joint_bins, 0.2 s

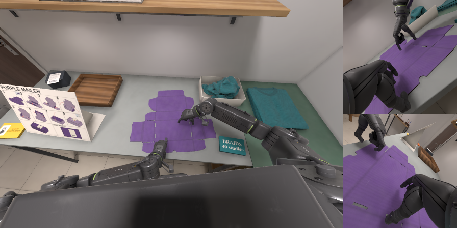R joints 33 44 -58 97 73 -53 -38, 445 -129 39, -2 -1 -100, 27 96 -2, 51, tips 13 -4 105, 13 83 105, 5 37 62, -8 34 55, -18 33 50. L joints 14 34 -81 121 -26 -68 80, 303 5 22, 14 -18 -97, -96 22 -18, 27, tips 13 -12 91, 13 -68 92, 5 -36 62, -8 -34 55, -18 -33 50. Torso joints 806. Base. Head -6 57. Camera 121 -8 662, 54 -5 -84, -10 -100 0

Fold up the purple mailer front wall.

130 116 123 117 128 128 115 161 128 128 128 128 128 128 128 128 128 128 128 128 128 128 128 128 128 128 128 128 128 128 93 128 128 128 128 128 128 128 128 128 128 128 128 128 128 128 128 128 128 128 128 128
